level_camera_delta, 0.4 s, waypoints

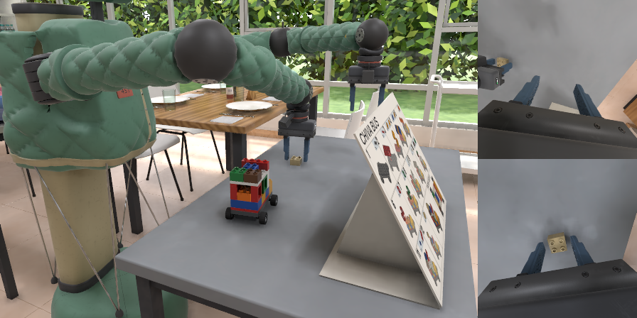R 176 389 1148, 0 100 0, -93 0 36, 50. L 378 228 1125, 0 100 0, 94 0 -34, 67. Base. Camera 1154, -1 32 95, 100 2 0

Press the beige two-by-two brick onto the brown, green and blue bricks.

R500502501500500500470 L500500500500501500500 B500500500
